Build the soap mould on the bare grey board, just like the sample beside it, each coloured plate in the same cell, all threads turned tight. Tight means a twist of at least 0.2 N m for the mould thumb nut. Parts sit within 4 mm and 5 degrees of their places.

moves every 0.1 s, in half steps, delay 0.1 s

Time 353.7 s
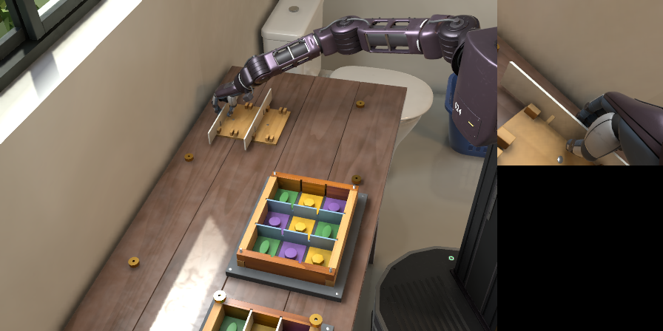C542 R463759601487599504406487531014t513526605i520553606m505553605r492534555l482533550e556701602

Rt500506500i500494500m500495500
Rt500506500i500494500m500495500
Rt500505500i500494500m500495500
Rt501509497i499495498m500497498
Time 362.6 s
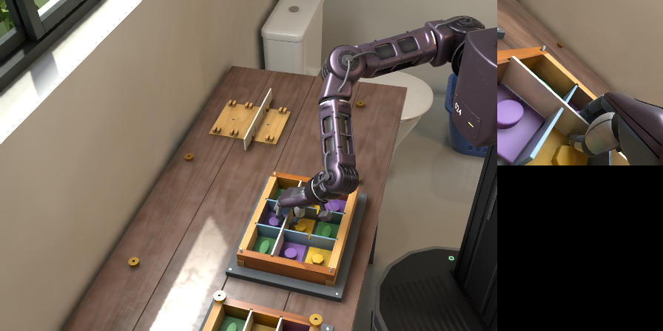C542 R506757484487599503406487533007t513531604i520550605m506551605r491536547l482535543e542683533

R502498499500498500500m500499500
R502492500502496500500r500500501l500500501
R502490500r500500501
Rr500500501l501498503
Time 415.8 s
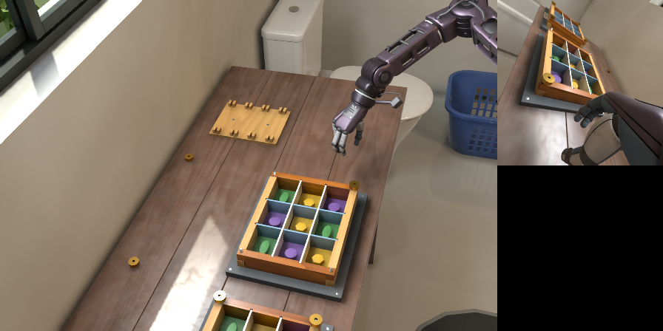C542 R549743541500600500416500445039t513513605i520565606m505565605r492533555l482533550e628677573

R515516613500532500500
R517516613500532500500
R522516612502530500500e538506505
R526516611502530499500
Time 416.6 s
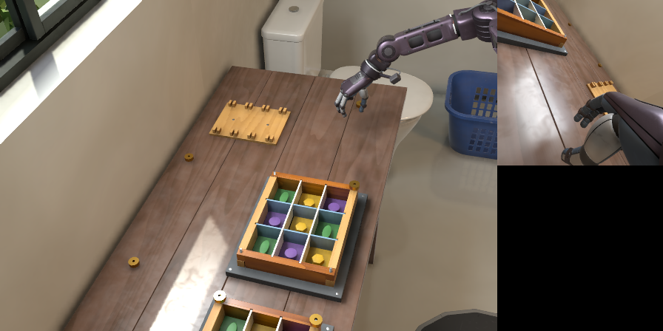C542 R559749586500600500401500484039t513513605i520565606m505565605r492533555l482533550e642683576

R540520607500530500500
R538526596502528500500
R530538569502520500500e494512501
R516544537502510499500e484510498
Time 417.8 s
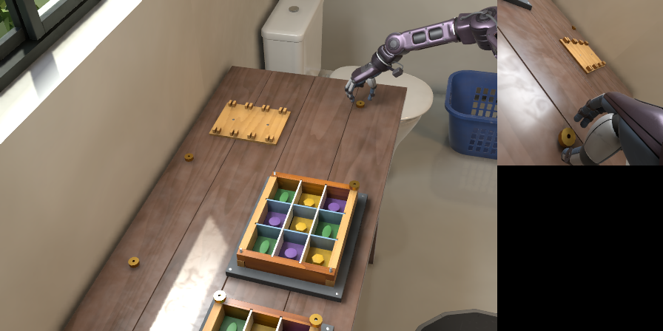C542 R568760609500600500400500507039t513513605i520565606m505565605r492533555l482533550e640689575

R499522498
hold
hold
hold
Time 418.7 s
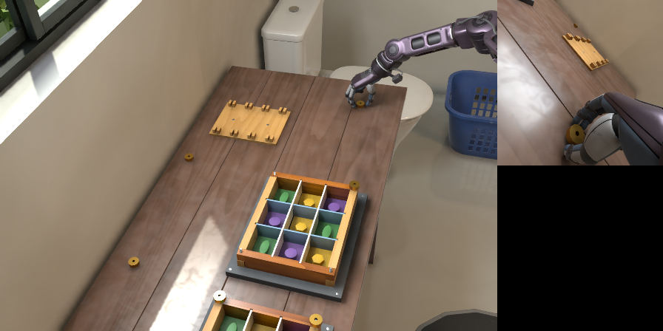C542 R568763609500600500400500507028t513518605i520559606m505560605r492533555l482533550e639690575

Rt500506500i500493500m500494500
Rt500501499i500498499m500494499
Rt500506498i499496499m500498499
Rt501514496i499494498m500496498r500501498l500500499
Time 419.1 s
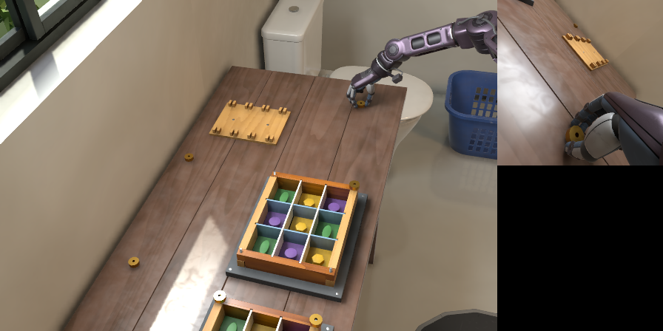C542 R568763609500600500400500507020t513521605i520554606m505555606r492533555l482533550e639690575

Rt502520494i499492498m500494497r500500497l501500498
Rt502518495m500493497
Ri498491497m500492497r500500498l501500498
Rt501516495r500500498l500500498
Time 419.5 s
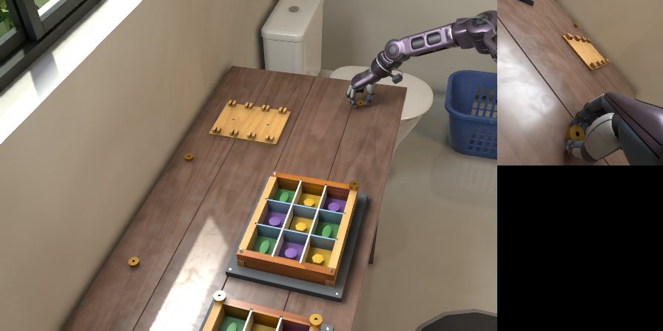C542 R568763609500600500400500507018t513524604i521554606m505555605r492534553l482533548e639690575

Rt501517495r500500498
Rm500491496r500500498l500500498
Rr500500498
R499490496t502518494i499490497r500500498l500501498
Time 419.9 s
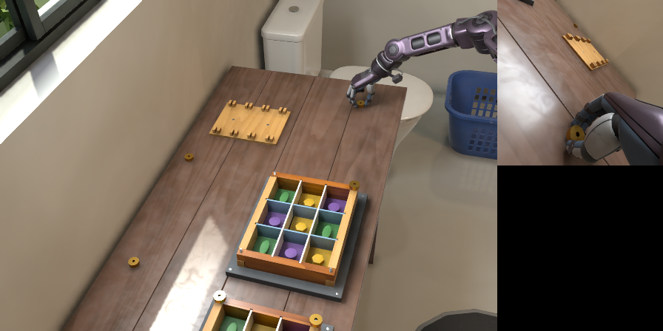C542 R568763609500600500400500507018t513524604i520553606m505555605r492534551l482533546e639690575

R494468492r500501498
R480454472500494500500
R457454440500484500500i498491497l500501498
R439464415500476500500e477474501
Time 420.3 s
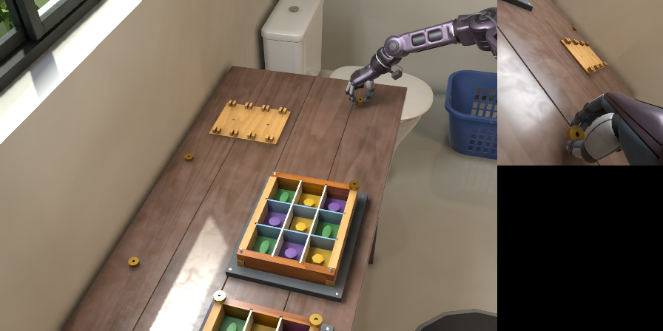C542 R566758607500600500400500506017t513524605i520553605m506555605r492534548l482534544e640687575

R427474402500474500500r499501499e464478497
R425480401500472500500e452482492
R426482399500472500500e447484491
R428482400500474502500e443482488
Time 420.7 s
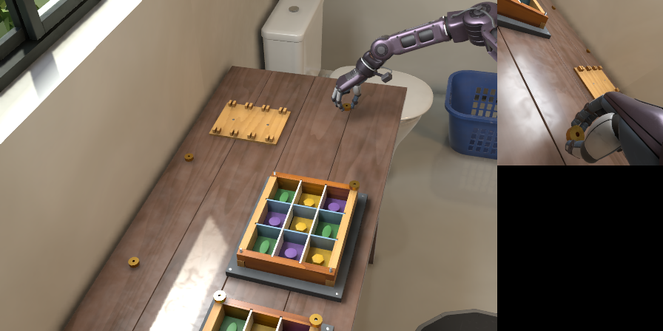C542 R551752588500600500401500486017t513524605i520553605m506555605r491535547l482535543e631683574

R428480400500474502500e438484485
R428482400498472500500e433488479
R428480400498472500500e430488475
R428480400500474502500
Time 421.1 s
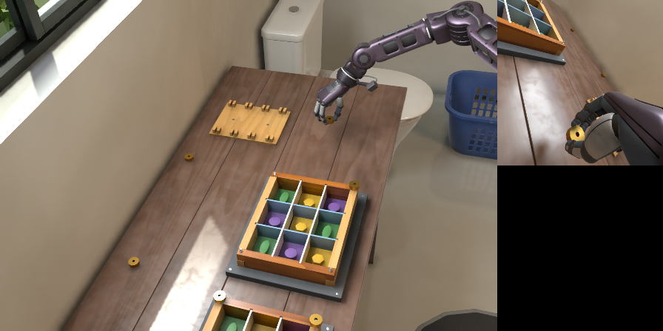C542 R538748571500600500405500470017t513524605i520553605m506555605r491535547l482535543e621681572

R428482400500474502500
R429480402500474502500
R427480402500472502500
R429480402500472502500e425500446
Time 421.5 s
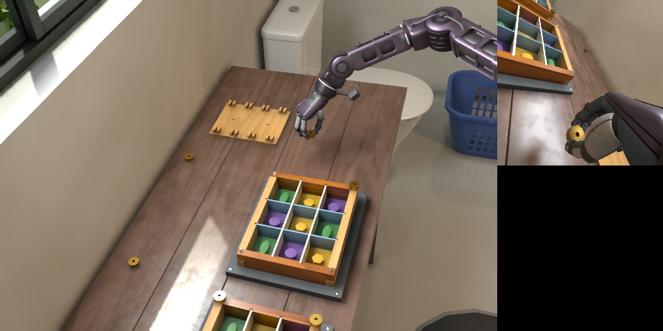C542 R522744549499600499413499451017t513524605i520553605m506555605r491535547l482535543e602681563

R428482400500474500500e417500434
R429482402500474500500e425504428
R433486405500476502500e428510423
R447498423500480502500
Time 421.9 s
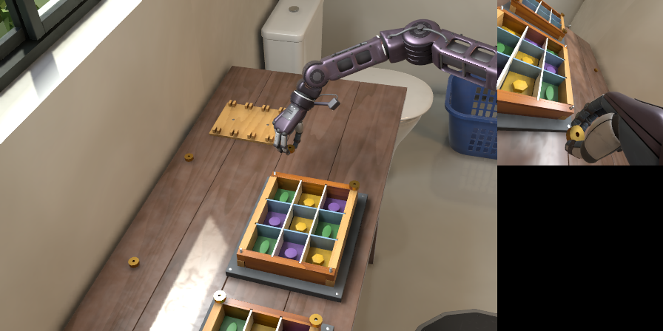C542 R509740532499600499422499437017t513524605i520553605m506555605r491535547l482535543e590682552

R465514448500486502500
R482522473
R494522490500498500500
R499516496
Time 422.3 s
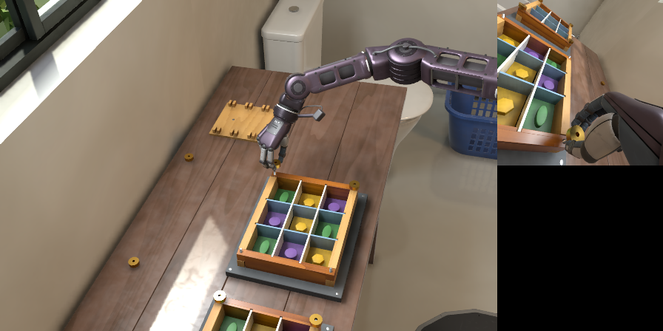C542 R500742521499600498429498430017t513524605i520553605m506555605r491535547l482535543e580687541

R500512498502500500500
hold
R500502498
hold
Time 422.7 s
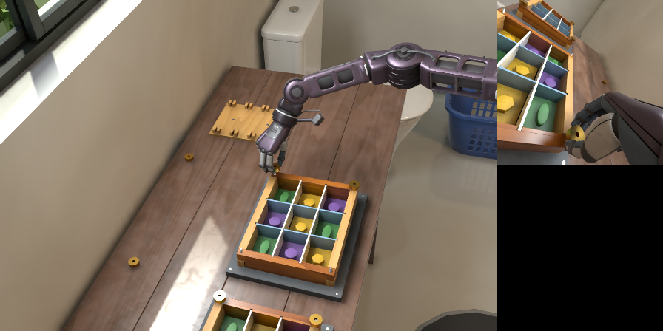C542 R500744521499600499429499429017t513524605i520553605m506555605r491535547l482535543e580688540

hold
R500506500
R500512500t500518494i499491497r500501499
R500516500
R500514500500502500500
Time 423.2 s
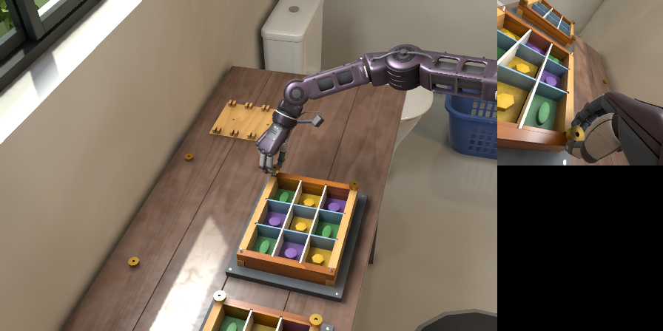C542 R500746521499600499429499430017t512524604i520553605m506555605r491536547l482535543e580690539

R500510498500518498500
R500504498500534498500
R500502498502544499500e511456521
R499502498500544500500t503519494
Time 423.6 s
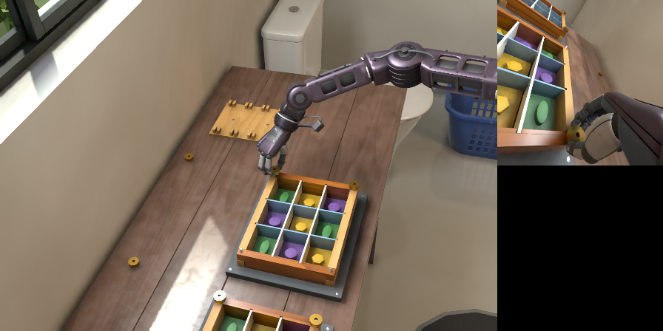C542 R500747521500600500417500444017t511524604i521552605m506555605r491536547l482535542e581686542

R499500498500542500500
R500500498500542500500
R500502498500542500500e498450491
R500502498500542500500t504519494e493458486
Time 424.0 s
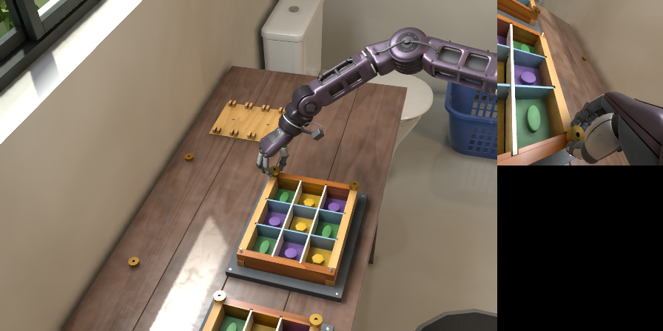C542 R500747521500600500406500467017t511524604i521552605m506555605r491536547l482535542e581680542

R500502498500542498500e492464482
R500502498500544498500e491464477
R500502498500550500500e491470477
R500502498500554500500e494482482
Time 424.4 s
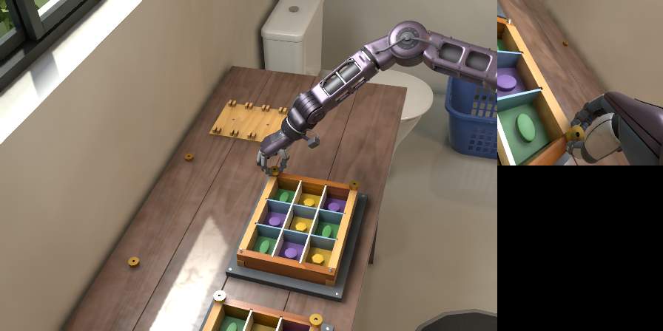C542 R500747522500600500400500500017t512524604i521553605m506555605r491536547l482535542e579672538

R500502498500562500500e493498486
R500502498500568500500e492514490
R500502498500568500500e492528492
R500502498500562500500e490534489
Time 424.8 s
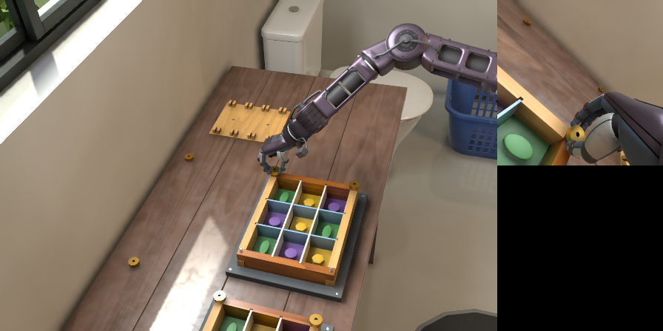C542 R499747522500600500407500537017t512524604i521553605m506555605r491536547l482535542e578673535

R500502498500540500500
Rt504519494m499491497
hold
hold
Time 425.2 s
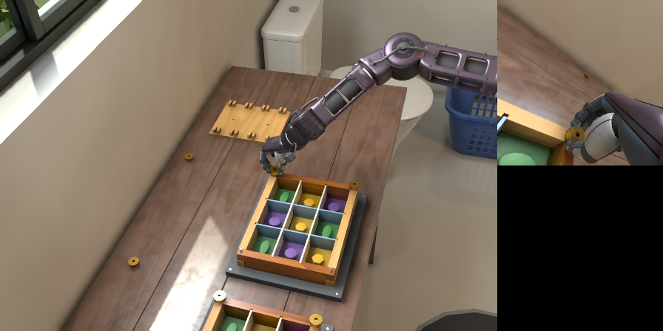C542 R499747522500600500418500557017t513524605i521553605m505555605r491536547l482535542e576678534

hold
R495500503t503515496i499494498m500494498
R487500509t501505499i500498499m500498499
R482500514t500499500i500501500m500502500
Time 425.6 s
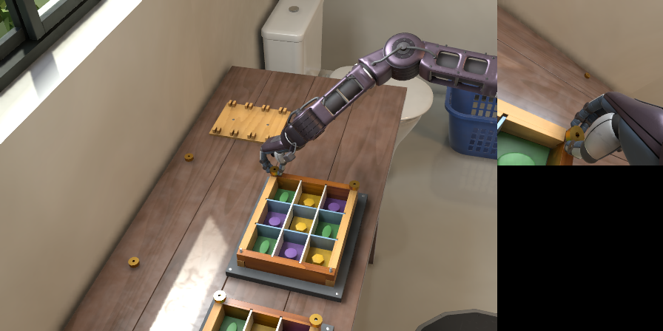C542 R499747522500600500418500557018t514522605i521552605m505554605r491536547l482535542e576678534

R478500513t500499499i500505500m500505500
R474502504500498502500t500501499i500507501m500507501
R475502494500494502500t500502499i500510501m500508501r500499503l500499503
R476502490501490502500t501507499e494516490
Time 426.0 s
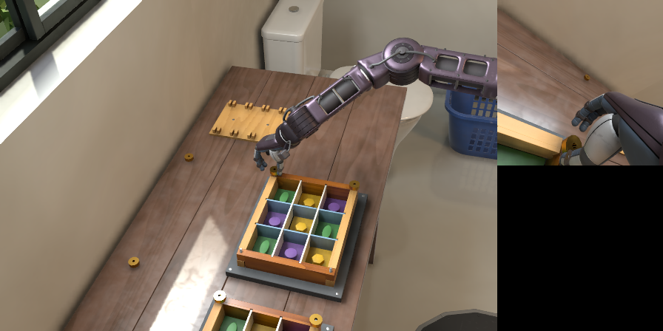C542 R495747523500600500417500556037t512507605i521557605m505559605r491536547l482535543e575680532

R476502496502490500500t501510499r500498506l500498505e498520493
R480502505500490500500t500511499i499502500r500500504l500499502e499512498
R486500513500490500500t499512499m501501500r500500503
R495500519501490502500t497510499r500500502l501500501
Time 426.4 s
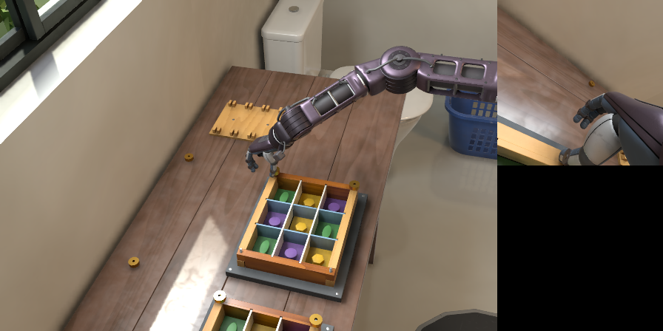C542 R491747522500600499414500551038t516512604i520563606m505563606r491534553l481533547e574684530

R503500521501490502500t496508499
R511500523500490500500t494504499r500500502
R516500520500490500500t493500500l500500501
R520502511500488500500t494496501r500500501l500500501
